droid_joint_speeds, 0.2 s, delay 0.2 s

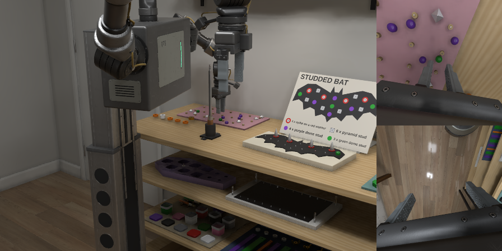R joints -27 142 34 98 -77 44 131, 477 -416 450, 0 0 -100, 0 100 0, 110. L joints 82 120 -116 103 -57 -3 -124, 80 682 63, 0 0 -100, -26 -97 0, 27. Torso joints 781. Base. Camera 804 -1465 679, -37 88 -29, 92 38 -2

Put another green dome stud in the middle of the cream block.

[0.00, -0.01, 0.00, 0.00, 0.00, 0.00, 0.00, 0.00, 0.03, -0.03, -0.10, -0.03, 0.08, -0.02, -0.01, 0.76, 0.000, 0.000, 0.000, 0.00]
